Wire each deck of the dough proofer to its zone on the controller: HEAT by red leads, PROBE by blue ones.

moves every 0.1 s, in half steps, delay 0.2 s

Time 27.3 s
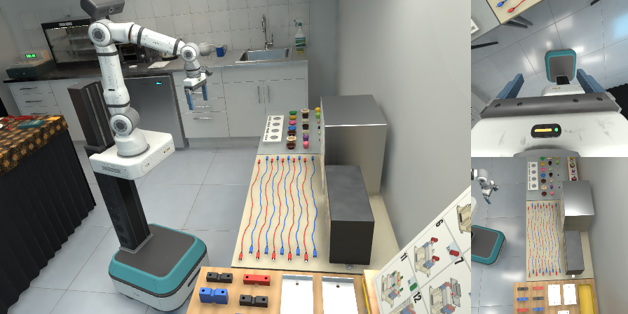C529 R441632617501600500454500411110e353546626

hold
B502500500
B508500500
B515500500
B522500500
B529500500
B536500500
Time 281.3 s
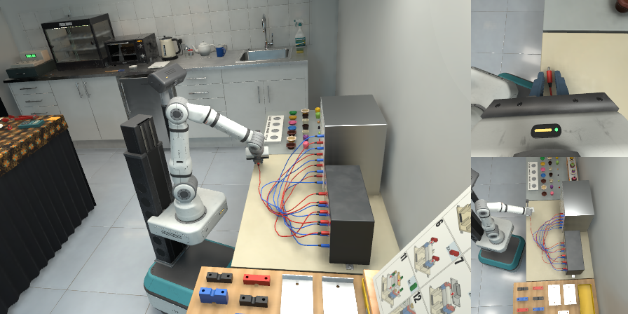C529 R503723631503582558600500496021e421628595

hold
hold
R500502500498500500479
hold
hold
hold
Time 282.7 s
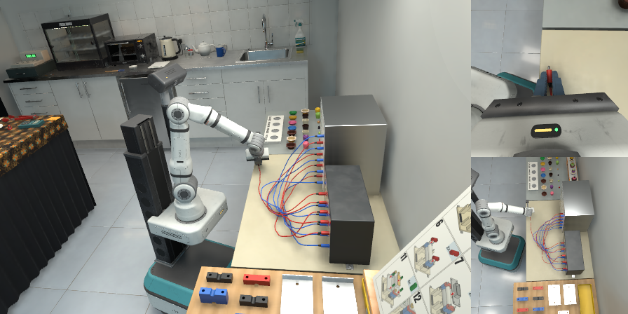C529 R503724631503582557600500496010e422628595

R517430487500520500500
R525422479500528500500
R531420473500534500500
R537426467502536500500
R540436464500536500500
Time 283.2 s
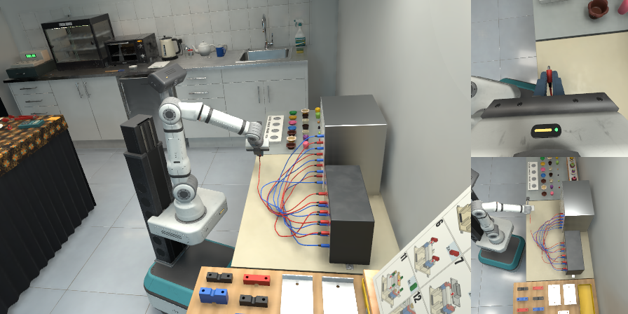C529 R507708627512582556598500479010e414627594

R542444462500538500500
R544452462500538500500
R546456458500538500500
R546456458500538500500
R546456460500538500500
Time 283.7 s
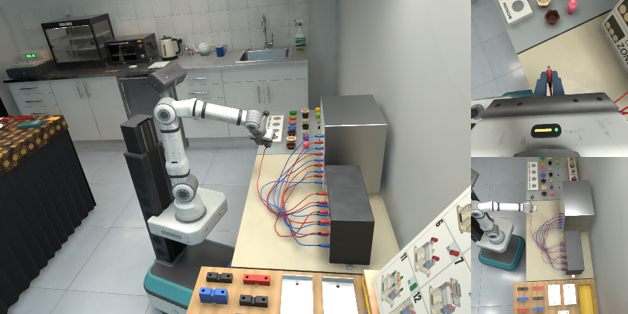C529 R518692617530582549585500447010e409627594

R546456458498538500500
R546456458498538500500
R544454458500538498500
R544454458500536498500
R544454458500536500500
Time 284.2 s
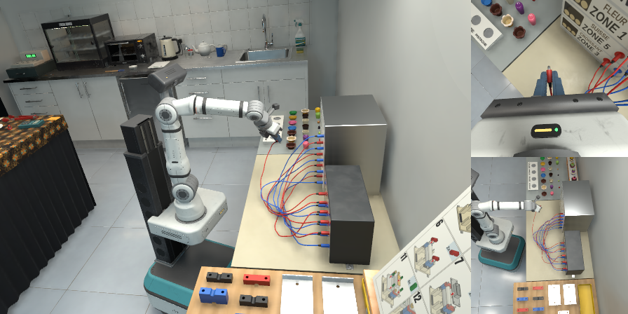C529 R530680606545582535562500421010e411627594

R544456458498538500500
R544456458498538500500
R544456458500538500500
R544456458500538500500
R544456456500538498500
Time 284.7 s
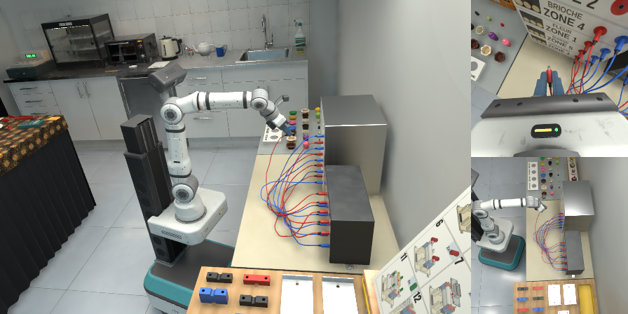C529 R541668594554582518532500405010e416628594

R544458458500538498500
R544464458500538500500
R542476462498534500500
R539490466498530500500
R537500473500520500500
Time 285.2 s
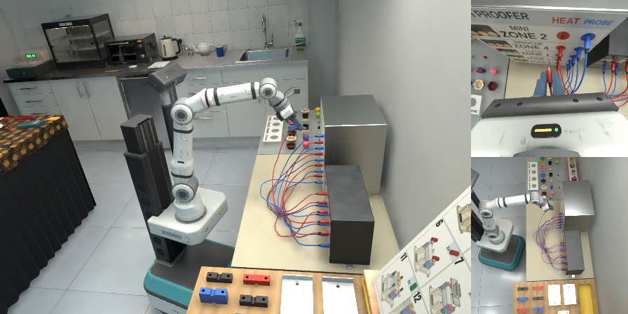C529 R553657583557582499498500400010e427629593

R531506481500512500500
R520506489
R512502496
R506500500
hold
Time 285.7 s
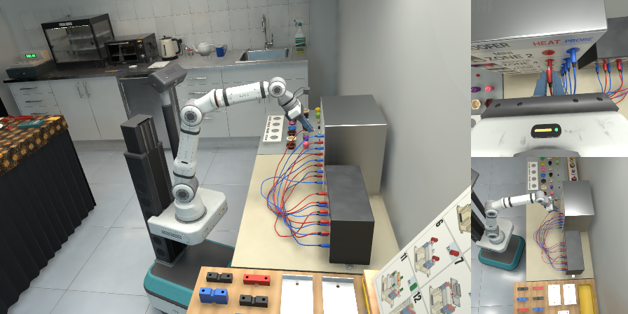C529 R561658578556582491484500401010e437631592

hold
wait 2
R504500498500502500500
R512500496
R520502497
R524502495
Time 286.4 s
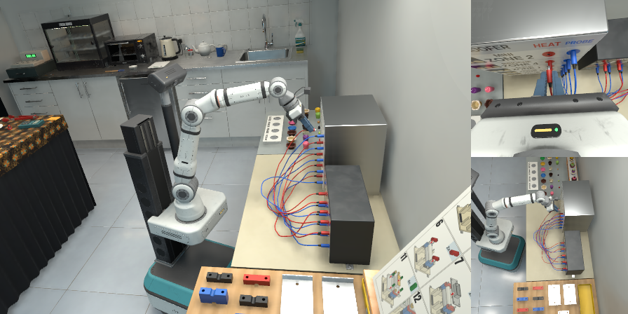C529 R561658577557582491484500401010e438631592

R522500495
R520500497
R516500497
R516500497
R516500497
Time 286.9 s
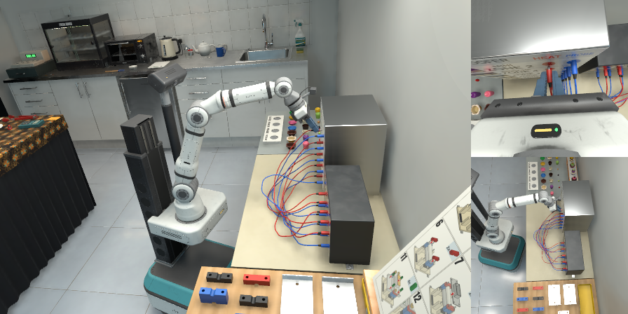C529 R567658576556582490483500401010e444633591

R520502497
R520502497
R520502497
hold
hold
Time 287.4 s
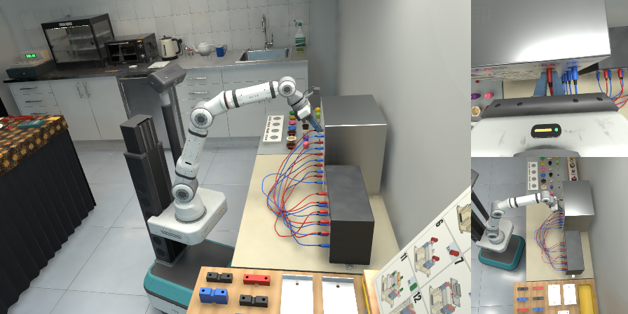C529 R569658576555583491483500401010e448635591

R506500500
R498500500
R496500502
hold
hold
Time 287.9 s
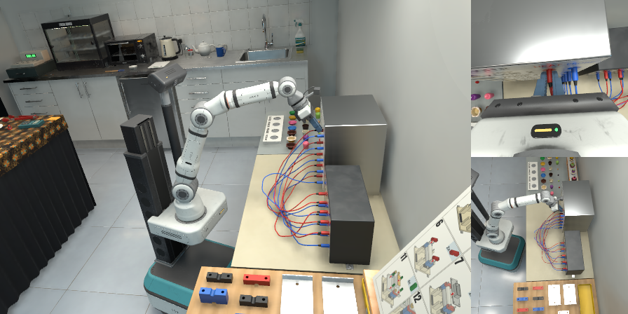C529 R570658576556582490483500401010e447634591

R496498502500500500511
hold
hold
hold
hold
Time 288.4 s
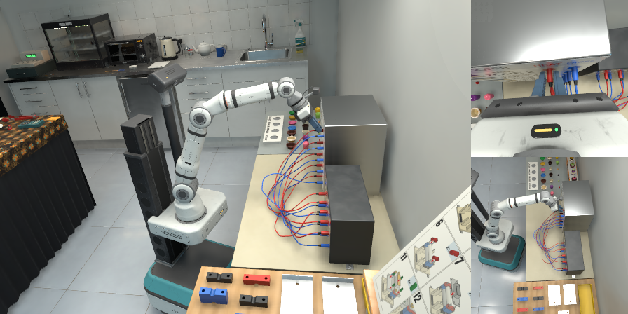C529 R569658576557582490483500401020e446634591

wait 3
R494496500
R488490502500500500510
R476478503
R464472507500500500528
R446466510
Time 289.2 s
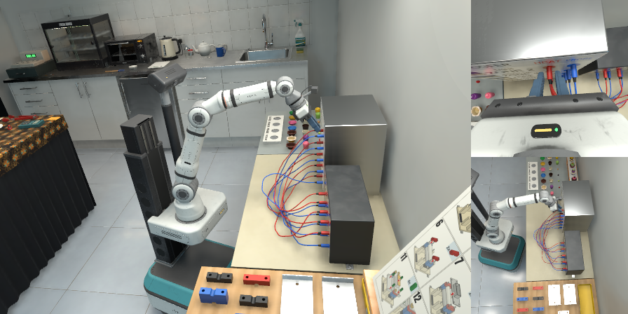C529 R567657576557582490483500401026e445634591

R431468511500500502520
R417470513
R409476514
R403478514
R405482514
